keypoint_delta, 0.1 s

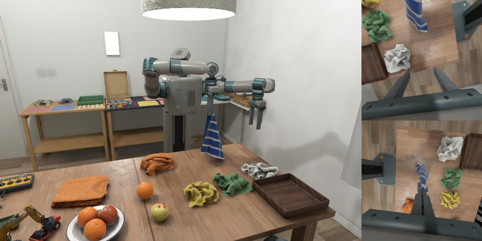R 172 373 1259, 0 100 0, 27 0 -96, 2. L 467 468 1319, 0 100 0, -21 0 98, 80. Base. Camera 712, 0 32 95, 100 0 0

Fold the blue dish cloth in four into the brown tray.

R500500500501500496499500504 L500500500 B500500500
